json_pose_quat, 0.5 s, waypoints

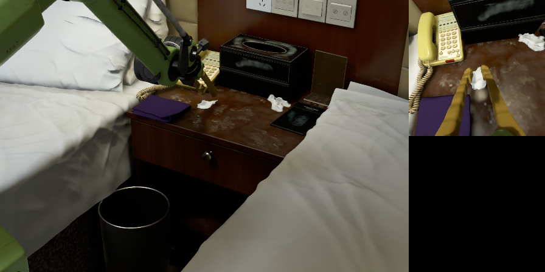R 1128 100 600, 67 6 -74, 9 -100 0, 21. Camera -410 -814 1463, 75 45 -49, 51 -86 0
{"arm": {"position": [1.128, 0.100, 0.600], "rotation": [0.014, -0.931, -0.041, -0.363], "gripper": 0.021}}

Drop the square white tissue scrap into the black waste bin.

{"arm": {"position": [1.126, 0.106, 0.584], "rotation": [0.015, -0.931, -0.044, -0.362], "gripper": 0.058}}
